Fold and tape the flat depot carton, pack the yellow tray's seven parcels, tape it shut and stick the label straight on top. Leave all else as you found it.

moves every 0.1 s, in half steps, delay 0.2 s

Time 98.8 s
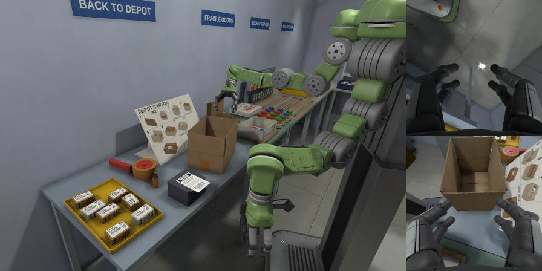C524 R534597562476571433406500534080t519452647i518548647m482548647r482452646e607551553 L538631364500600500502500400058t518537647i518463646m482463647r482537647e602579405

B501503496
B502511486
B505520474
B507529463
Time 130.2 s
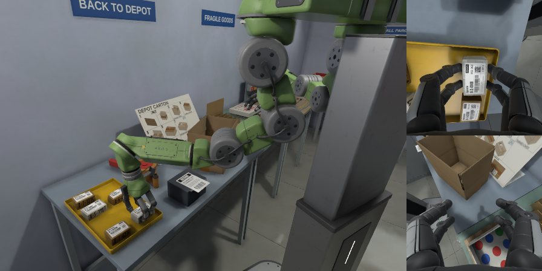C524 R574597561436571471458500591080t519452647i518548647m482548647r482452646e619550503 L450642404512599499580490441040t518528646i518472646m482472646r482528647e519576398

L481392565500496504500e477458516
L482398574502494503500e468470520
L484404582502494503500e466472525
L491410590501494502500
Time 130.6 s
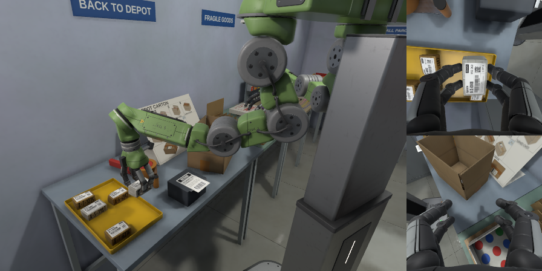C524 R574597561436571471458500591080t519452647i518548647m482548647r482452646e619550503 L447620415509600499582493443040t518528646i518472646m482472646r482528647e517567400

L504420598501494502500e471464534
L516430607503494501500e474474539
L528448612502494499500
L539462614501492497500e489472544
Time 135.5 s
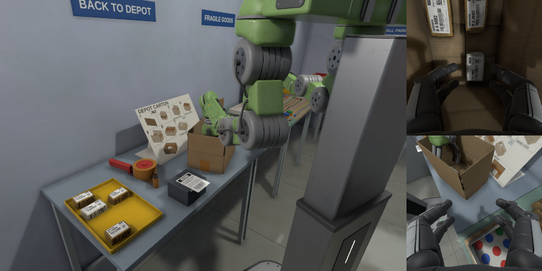C524 R574597561435570470458500591080t519452647i518548647m482548647r482452646e619550502 L515629499511599503593490465062t518539647i518461647m482461646r482539647e529573422

Re499504503 L488374496e489450521
L470384493
L432418485500504500500e471462518
L398450475503508501500
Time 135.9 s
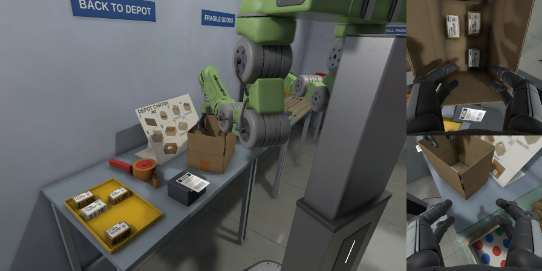C524 R574597561436570470458500591080t519452647i518548647m482548647r482452646e619551503 L513603499511599503593491465063t518539647i518461647m482460646r482540647e527562425

L381470467504508502500
L378476462502508503500
L382482457502508503500
L385484453503508505500
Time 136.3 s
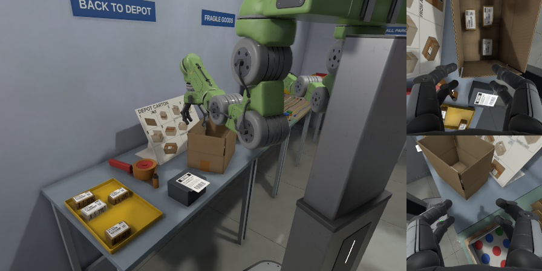C524 R574597561436571470458500591080t519452647i518548647m482548647r482452646e619551502 L492592494511599505592492461063t518539647i518461647m482460646r482540647e521555426

L387488449503508505500
L390492445503508505500
L389494441503508505500
L391496435502508508500e450494491
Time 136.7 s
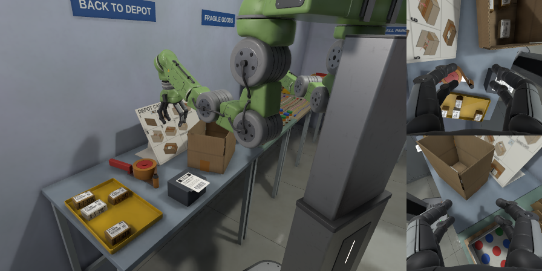C524 R574597561436571471458500591080t519452647i518548647m482548647r482452646e619551502 L467589484509599506589495455063t518539647i518461647m482460646r482540647e511553426

L394498433502510508500
L396500432502510508500
L396502430501510509500
L400506427499510510500
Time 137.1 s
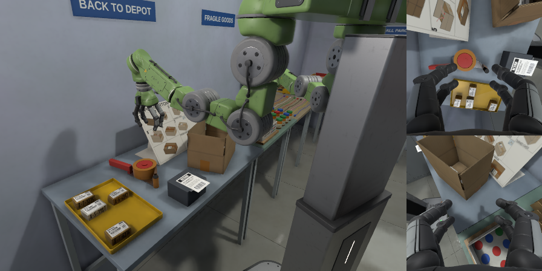C524 R574597561436571471458500591080t519452647i518548647m482548647r482452646e619551502 L443589471506600508586499449063t518539647i518461647m482460646r482540647e500552423

L402510424499510510500
L405514424500510512500
L408524422500510512500
L416538423497512511500
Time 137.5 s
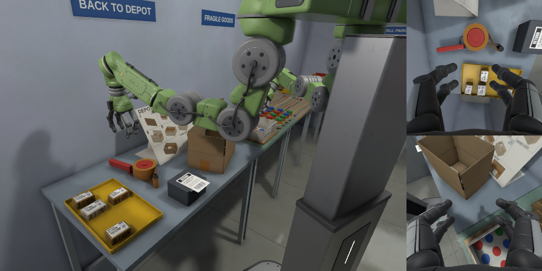C524 R574597561436571471458500591080t519452647i518548647m482548647r482452646e619551502 L421591456501600508582504443063t518539647i518461647m482460646r482540647e488553420

L423554423496512512500
L429564426496510512500
L436576429495510510500
L442584432495512510500
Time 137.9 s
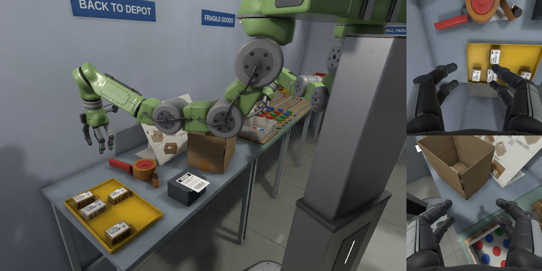C524 R574597561436571471458500591080t519452647i518548647m482548647r482452646e619551502 L403600439495600506576508436063t518539647i518460647m482460646r482540647e478558415

L453594442495510510500
L463600455495508510500
L481592472
L493576488
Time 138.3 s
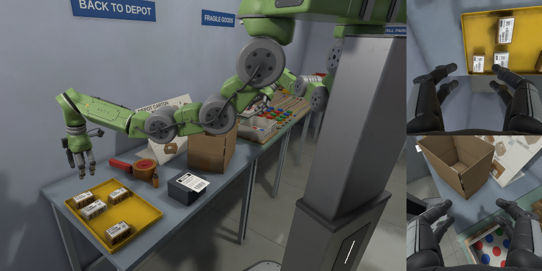C524 R574597561436571471458500591080t519452647i518548647m482548647r482452646e619551502 L391618426490599503571509430063t518539647i518460647m482460646r482540647e473563409

L502544499
hold
L504500502499502503500
hold
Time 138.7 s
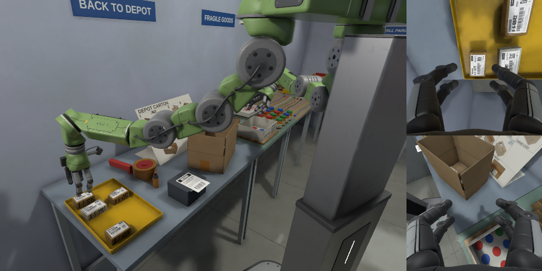C524 R573597561436571471458500591080t519452647i518548647m482548647r482452646e619551502 L389632423488599502570510429063t518539647i518460647m482460646r482540647e472566408

hold
hold
hold
L505498501
hold
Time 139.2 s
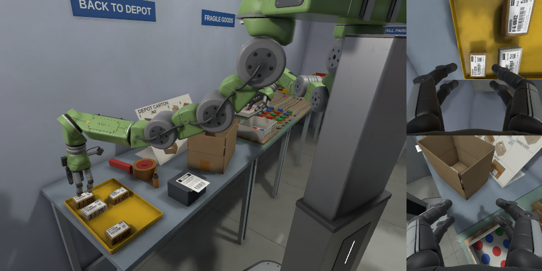C524 R574597561436571471458500591080t519452647i518548647m482548647r482452646e619551502 L389632423488599502569510429063t518539647i518460647m482460646r482540647e473567408

L505498501
hold
hold
Le494482501
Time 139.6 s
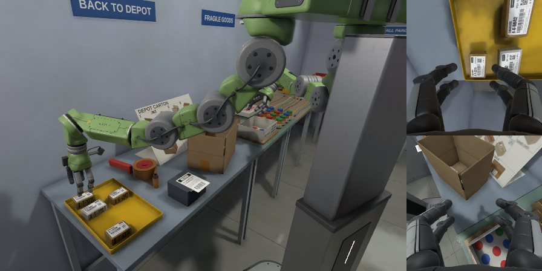C524 R574597561436571471458500591080t519452647i518548647m482548647r482452646e619551502 L389632424488599502569510429063t518539647i518460647m482460646r482540647e473567408

hold
hold
L505526492500496500500t500496500i500504500m500504500r500496500e497490499
L504554488500494500500i500506500m500506500r500494500e495492496
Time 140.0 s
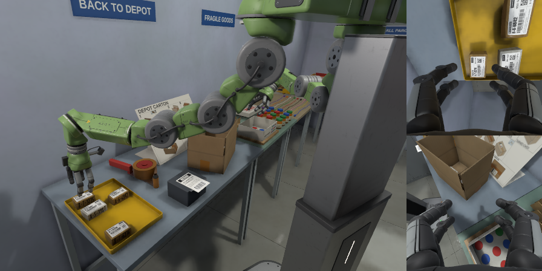C524 R574597561436571471458500591080t519452647i518548647m482548647r482452646e619551502 L389632424488599502569510429063t518539647i518460647m482460646r482540647e473566408

L504560488t500498500i500502500m500502500r500498500e495498499
L503550493500498500500t500498500i500503500m500503500r500497500
L502532499t500499500i500501500m500501500r500499500
L503522501i500501500
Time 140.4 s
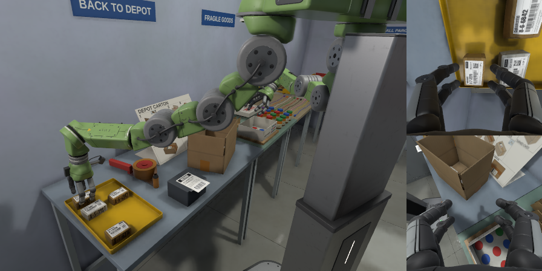C524 R574597561436571471458500591080t519452647i518548647m482548647r482452646e619551502 L390642422488599502571510431056t518536647i518464647m482464646r482536647e472565408

L503510501501500502500i500499500
Lr500501500
hold
hold
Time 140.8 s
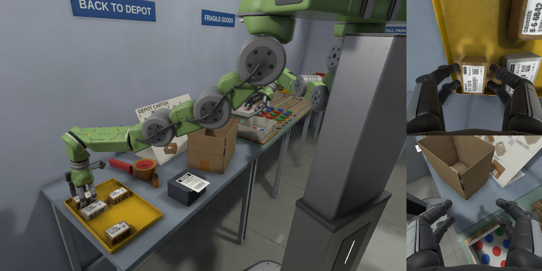C524 R574597561436571471458500591080t519452647i518548647m482548647r482452646e619551502 L390647422488599502572510431055t518535647i518465647m482465647r482535647e471565408

Lt500495500i500505500m500505500r500495500
hold
Lt500495500i500505500m500505500r500495500
Lt500495500i500505500m500505500r500494500
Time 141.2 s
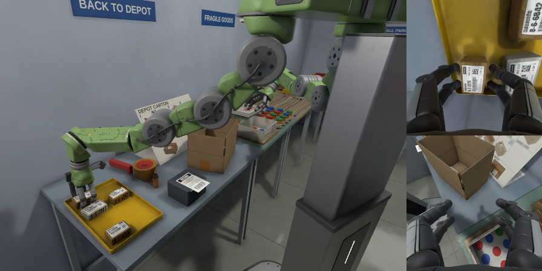C524 R574597561436571471458500591080t519452647i518548647m482548647r482452646e619551502 L390647422488599502572510431051t518533647i518466647m482467647r482533647e471565408

Lt500495500i500505500m500505500r500494500
Lt500499500i500501500m500501500r500499500
Lt500497499i500506499m500506499r500495498
Lt500493498i500511497m500511497r500489497
Lt500490497i500515496m500515496r500485496
hold
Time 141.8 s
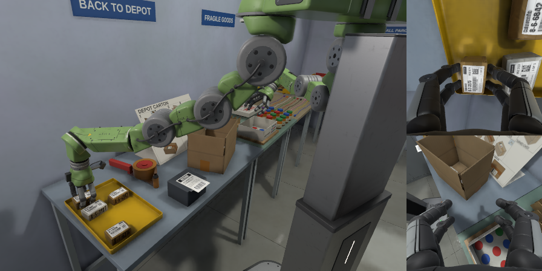C524 R574597561436571471458500591080t519452647i518548647m482548647r482452646e619551502 L390647422488599502572510431043t518529647i518470647m482470647r482529647e471565408

Li500513497m500513497
hold
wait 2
L504466500
L508434502
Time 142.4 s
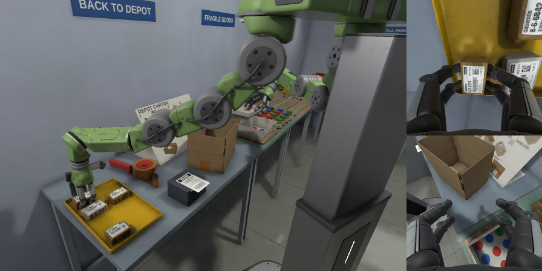C524 R574597561436571471458500591080t519452647i518548647m482548647r482452646e619551502 L390647422488599502572510431040t518528646i518472646m482472646r482528647e471565408

L524408516502506499500e525510503
L543396528501510497500e533514508
L556394538501514497500
L562396544502516496500
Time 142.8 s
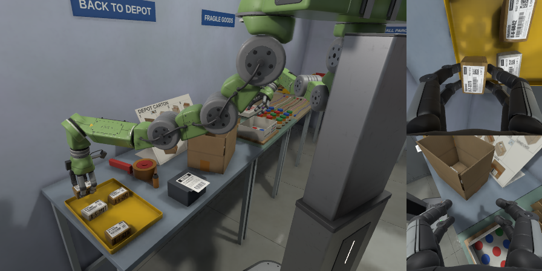C524 R573597561436571471458500591080t519452647i518548647m482548647r482452646e619551502 L393633424488599503570511429040t518528646i518472646m482472646r482528647e475567408

L570402549501518495500
L573408551501520495500
L578420556501522495500
L583430560501522495500
